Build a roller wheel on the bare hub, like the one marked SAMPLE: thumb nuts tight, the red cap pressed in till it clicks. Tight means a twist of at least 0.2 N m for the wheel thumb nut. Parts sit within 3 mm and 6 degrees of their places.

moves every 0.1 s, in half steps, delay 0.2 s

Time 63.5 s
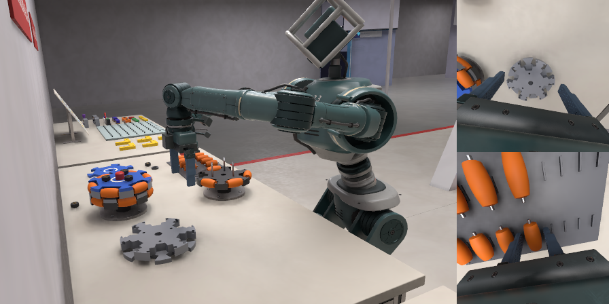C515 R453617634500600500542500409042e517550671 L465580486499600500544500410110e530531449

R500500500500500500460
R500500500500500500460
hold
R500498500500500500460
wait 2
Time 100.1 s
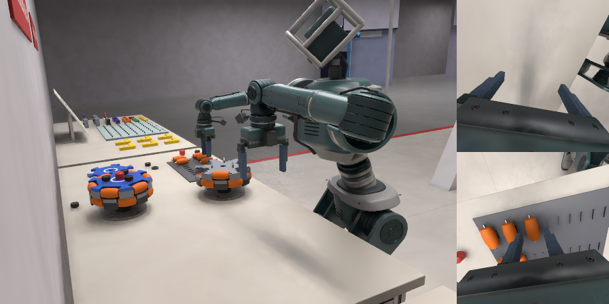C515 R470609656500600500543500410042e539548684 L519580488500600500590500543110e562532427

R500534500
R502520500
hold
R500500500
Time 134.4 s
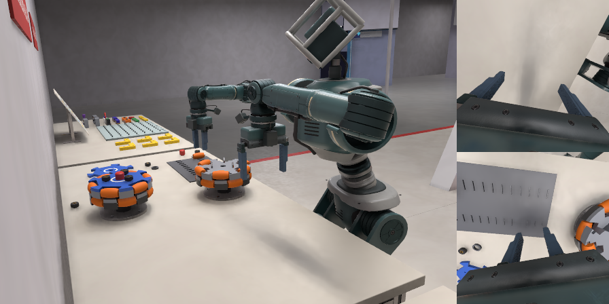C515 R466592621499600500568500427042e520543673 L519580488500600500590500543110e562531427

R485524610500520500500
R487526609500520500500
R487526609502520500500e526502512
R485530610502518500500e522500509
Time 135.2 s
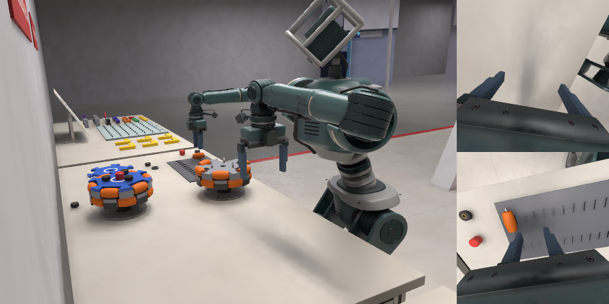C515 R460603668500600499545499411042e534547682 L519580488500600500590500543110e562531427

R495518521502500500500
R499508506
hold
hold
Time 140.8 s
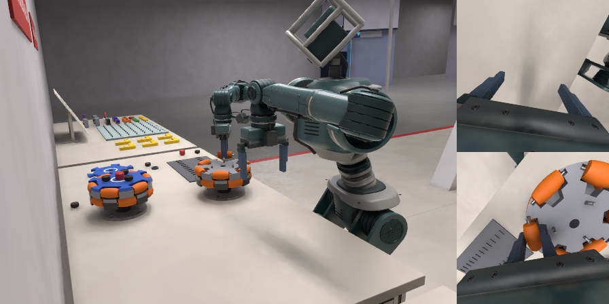C515 R491594588499600500491500400028e508541661 L519580488500600500590500543110e562531427

R500516500
R500510500
hold
hold
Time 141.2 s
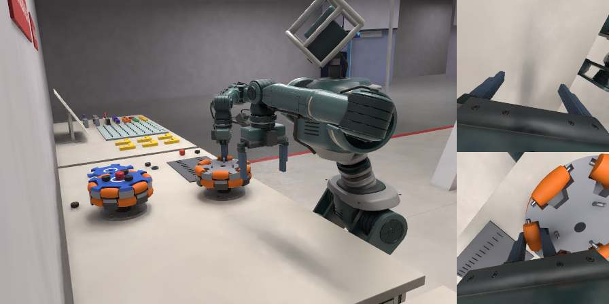C515 R491598588499600500491500400028e508543661 L519580488500600500590500543110e562531427

R500500500500500500515
R500500500500500500509
hold
hold
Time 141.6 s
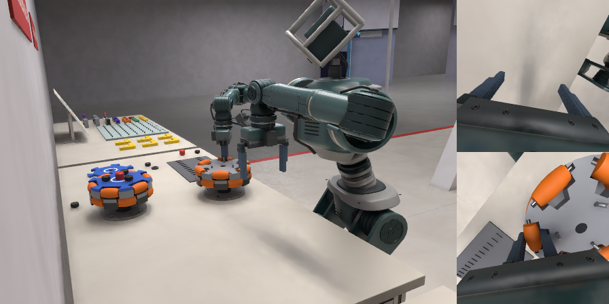C515 R491598588499600500491500400034e508543661 L519580488500600500590500543110e562531427

R498498500
R498488500
R500474500
R500456500
R500442500
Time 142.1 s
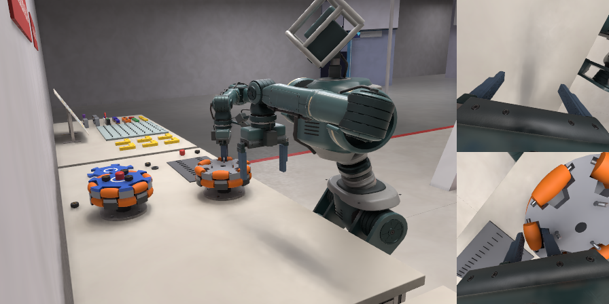C515 R490597588499600500491500400037e508543661 L519580488500600500590500543110e562531427

R500432500
R500434500500500498500
R500450500
R500472498
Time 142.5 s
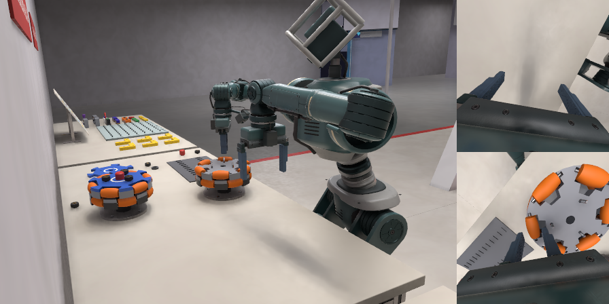C515 R491586588499600500491500400037e508539661 L519580488500600500590500543110e562531427

R500488500
R500496500
hold
hold
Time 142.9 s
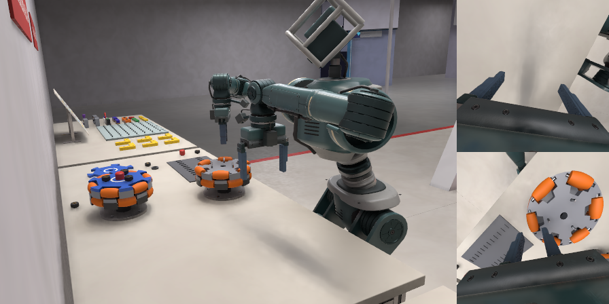C515 R491579588500600500491500400037e508536660 L519580488500600500590500543110e562531427

hold
B500497502
B500494505
B500490507
B500487509
B500483512
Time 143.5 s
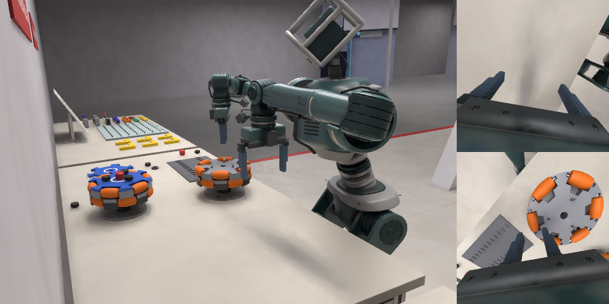C515 R490578589500600500492500400037e507536661 L519580489500600500590500544110e562531428

B500481515
B501478516
B501475518
B501472520
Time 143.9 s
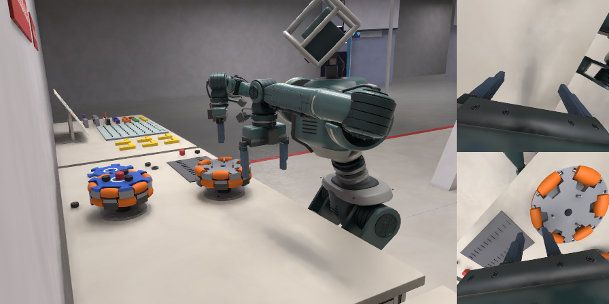C515 R488579592500600500495500400037e502536665 L520580493500600500588500547110e566531434

B500470522
B500469523
B501467525
B501465526
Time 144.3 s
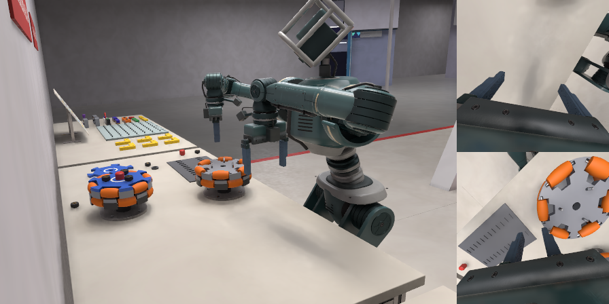C515 R484579597500600500501500400037e494536671 L521580500500600500585500552110e570531444

B501463527
B501462528
B501461529
B501460530
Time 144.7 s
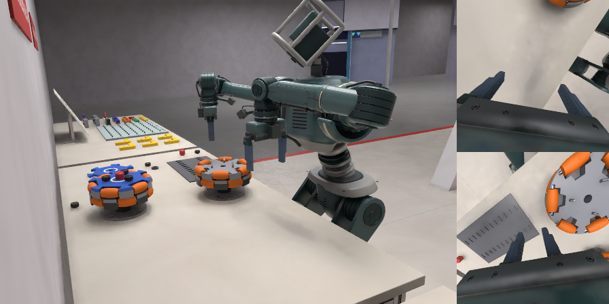C515 R478579603500600500509500400037e482536677 L523580510500600500581500558110e576531457

B501460530
B502460529
B502460529
B501460529
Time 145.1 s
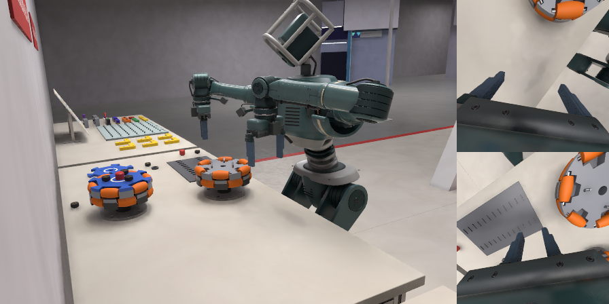C515 R470578610500600500517500402037e468536684 L523580521500600500576500565110e581531473

B501461529
B501462528
B501464527
B501466525
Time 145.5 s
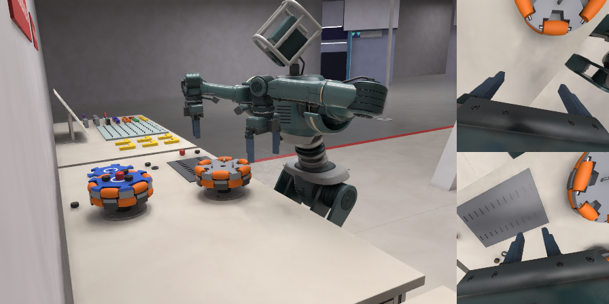C515 R462578616500600500526500403037e454536690 L523580532500600500570500571110e584531489

B501467524
B500469523
B500471521
B500474519
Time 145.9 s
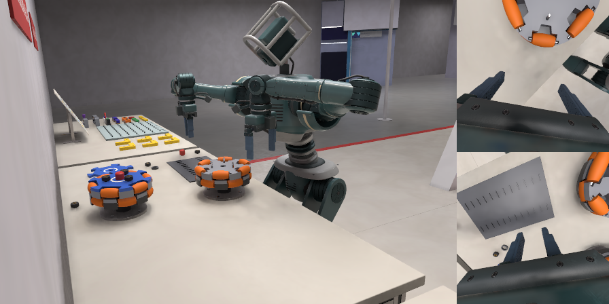C515 R455578621500600500533500406037e441536693 L522580541500600500564500577110e586531503

B501477517
B501480515
B500482513
B500485511
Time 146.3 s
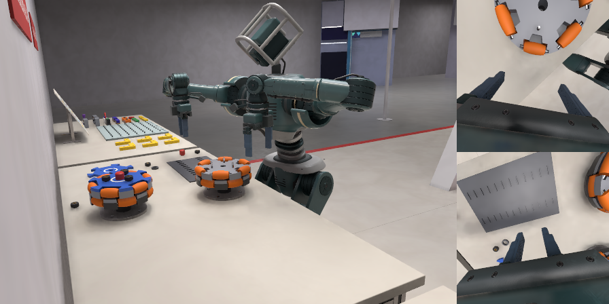C515 R449579624500600500539500408037e431536696 L520580548500600500560500580110e587531514

B500488509
B500492506
B500495503
hold
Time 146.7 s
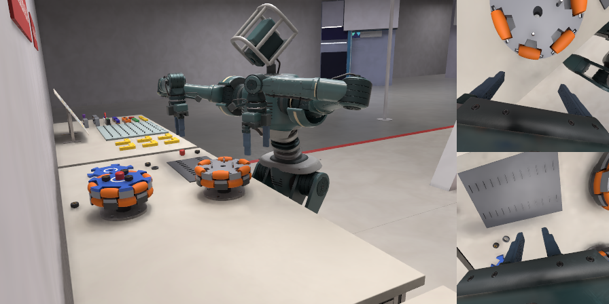C515 R446579626500600500542500409037e425536697 L519580553500600500557500582110e587531521

hold
hold
hold
hold
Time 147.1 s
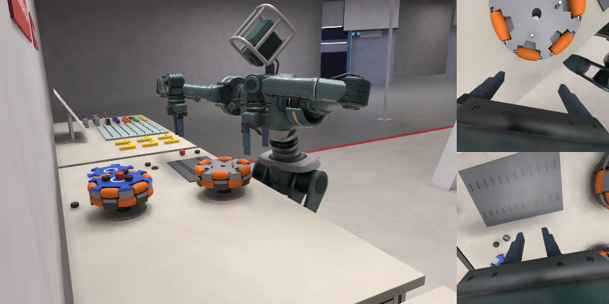C515 R445579626500600500542500409037e424536697 L519580553500600500556500583110e587531522

R485506506500500500515 L508500485
R468514513 L518500463
R443526525500496500500 L532500434
R422536532500494500500 L541500413
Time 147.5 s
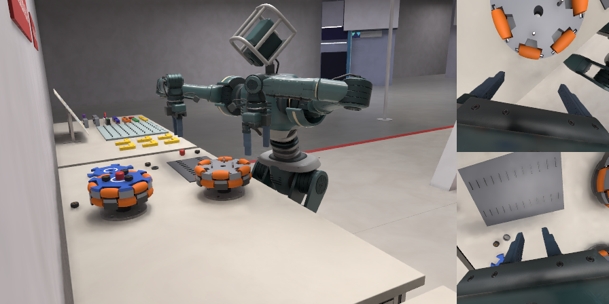C515 R443579627500600500542500409042e424536698 L520580551500600500557500582110e588532522

R411542538500492500500 L546500406
R407542541500492500500 L545500410
R407542541500492502500 L534500432
R407544539500492502500 L520500458
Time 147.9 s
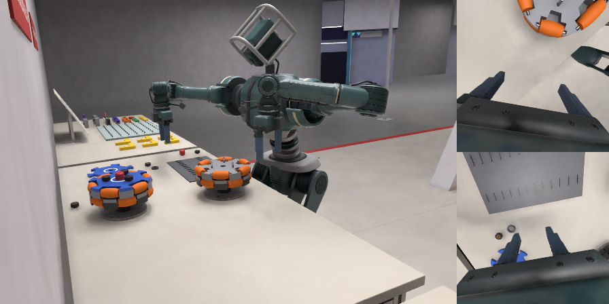C515 R426587634501600500546500411052e425541707 L529580533500600500556500583110e601537525

R407544539500492502500 L509500480
R407544541500492500500e506510515
R407546539498490500500e503508508
R409546539498492502500e500508502
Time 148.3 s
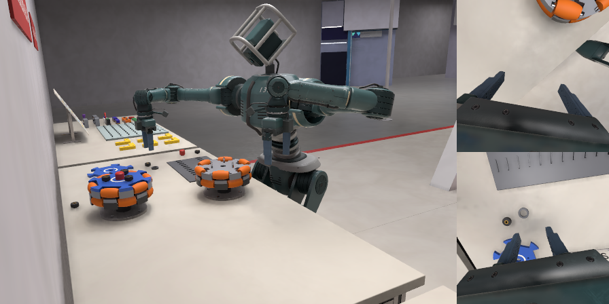C515 R406596642500600500552500414052e428546714 L533580525500600500556500583110e606540527

R413546538500494502500e497510496
R422542532500496502500e496510488
R445536523
R467524511
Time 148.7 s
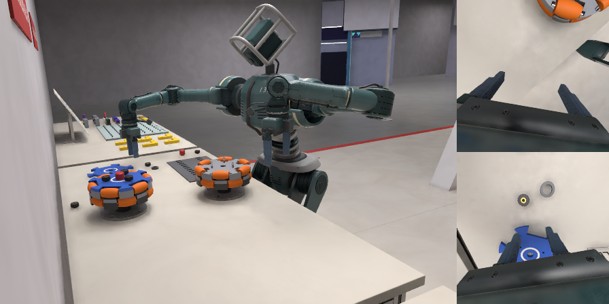C515 R388606651501600500556499417052e428548714 L533580525500600500556500583110e606540527

R486512504
hold
hold
hold
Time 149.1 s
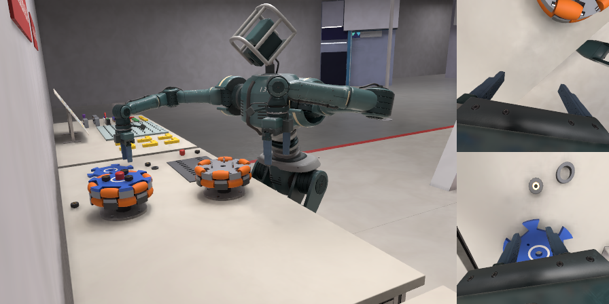C515 R381611653500600500557500418052e427549713 L533580525500600500556500583110e606540527

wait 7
R500512502
R501526504
R499532504
R498532502
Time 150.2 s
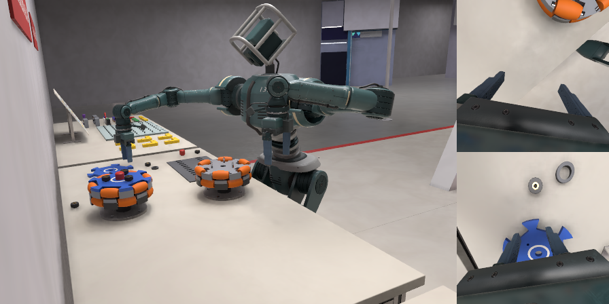C515 R382611653500600500557500418052e427549713 L533580525500600500556500583110e606540527

R500526500500500502500
R502520500
R500510500
hold
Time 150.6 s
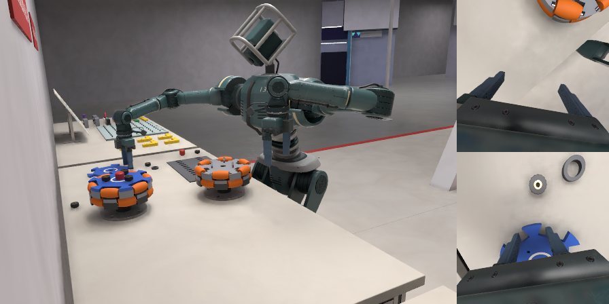C515 R381618654500600500556500417052e427551712 L533580525500600500556500583110e606540527

hold
R500500500500500500460
R500500500500500500460
R500500500500500500460
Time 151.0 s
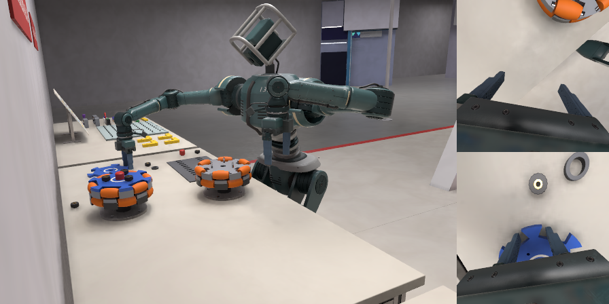C515 R381619654499600500556500417052e427552712 L533580525500600500556500583110e606540527

R500500500500500500460
R500500500500500500466
hold
hold
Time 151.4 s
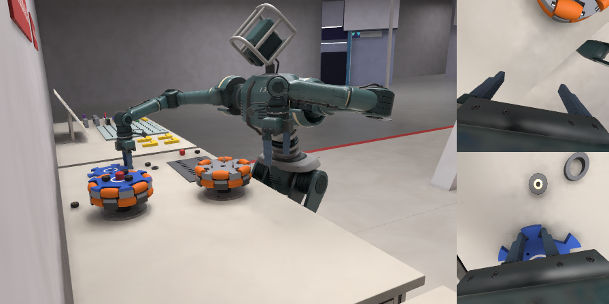C515 R381619654499600500556500417033e427552712 L533580525500600500556500583110e606540527

hold
R502484500
R506466497
R522442484
R542430473500498500500
R561432464500494500500
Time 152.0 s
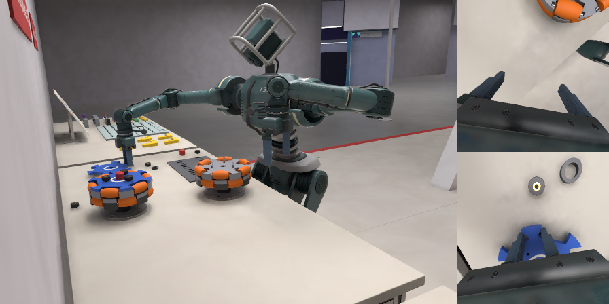C515 R382614653500600500556500417033e427551713 L533580525500600500556500583110e606540527

R572442458500492500500e500480500 Le500502500
R580454453500492500500e496480490
R583460451500492498500
R585466450500492498500
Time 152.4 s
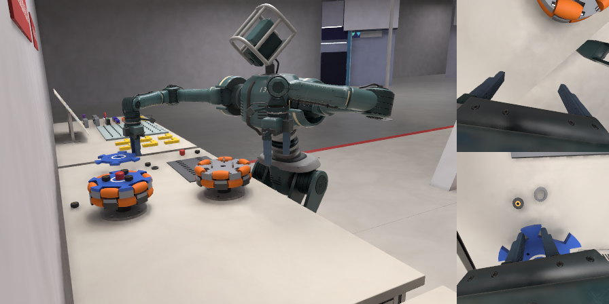C515 R396601646499600500560501420032e428547714 L533580525500600500556500583110e606540527

R585470450500490500500
R587474448500490500500
R587476448500490498500
R587478448498490498500e489484453
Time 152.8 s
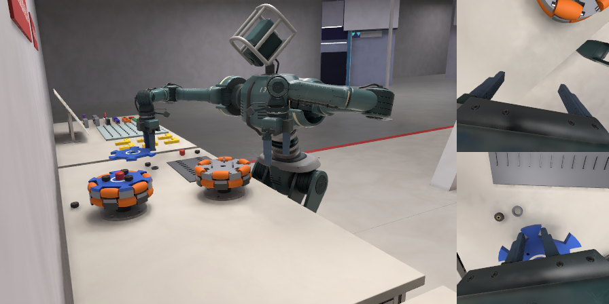C515 R414594635499600501565501424032e426545709 L533580525500600500556500583110e606540527

R587480450498492500500
R587480450500492500500
R589482448500490500500
R589484448500490500500
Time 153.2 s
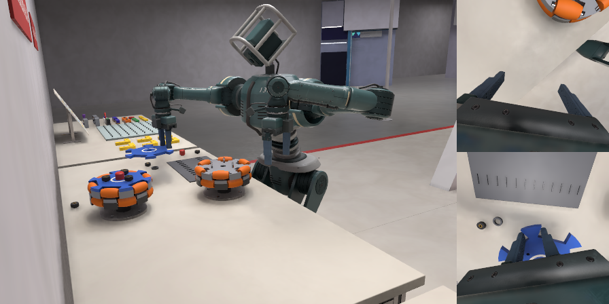C515 R432590624499600500570501428032e423542700 L533580525501600500556500583110e606540527

R587486448500490500500
R587488448498490498500e503484418
R589490450498490498500e511480413
R589490450500492500500e515478413
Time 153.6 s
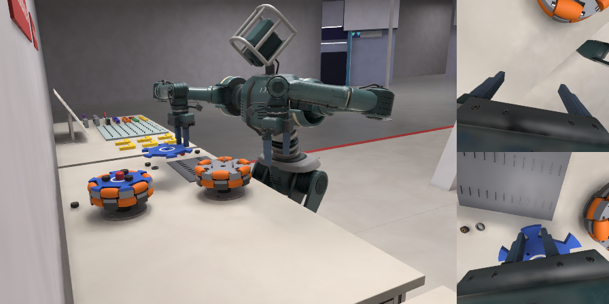C515 R451587613499600501575501434032e422540683 L533580525500600500556500583110e606540527

R587492448500492500500
R587492448498492500500
R589494448498492500500
R589496448498492500500
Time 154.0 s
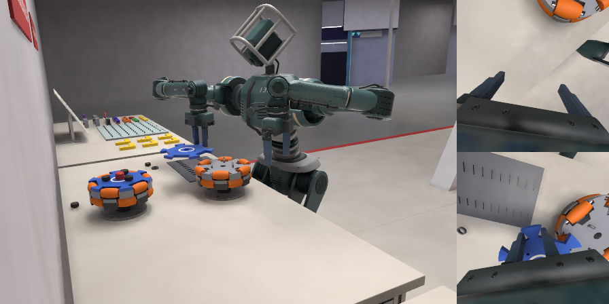C515 R470585602499600501579501438033e425535664 L533580525501600500556500583110e606540527

R587498448500494500500
R585502448
R581506451
R559512464
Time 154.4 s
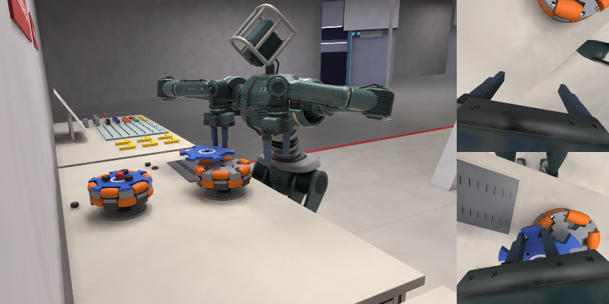C515 R489584590499600501582502442033e434534644 L533580525501600500556500583110e606540527

R535512480
R515508492
hold
R500500500498498500500
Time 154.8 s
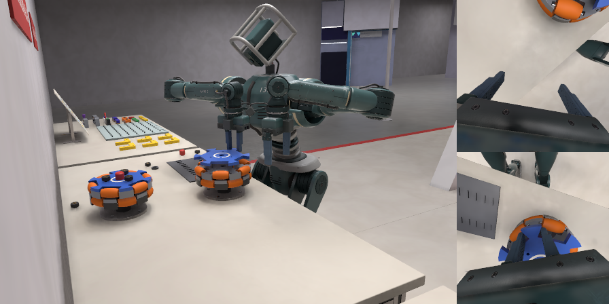C515 R500587584499600501582501442033e443534632 L533580525500600500556500583110e606540527

hold
hold
hold
hold
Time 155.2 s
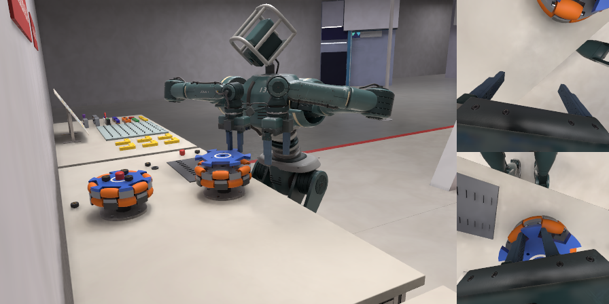C515 R500587584499600500582501443033e443534632 L533580525500600500556500583110e606540527

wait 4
R500502498
R499504496
R499506494498500498500
R499506496
R500508498
R500508500
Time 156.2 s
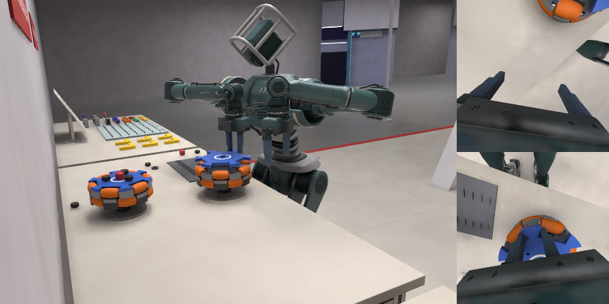C515 R500588583500600500582500443033e443535632 L533580525500600500556500583110e606540527

R500508500
R500506500
hold
hold
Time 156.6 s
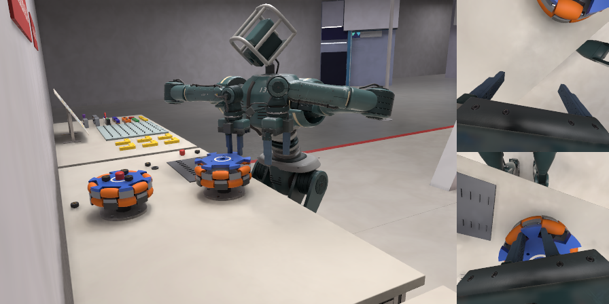C515 R500590583500600500582500443033e443536632 L533580525500600500556500583110e606540527

hold
R500500500
R500504500500500500500e502492500
R500506500502500500500e500498500
R500506500e502502498
R500506500502500500500
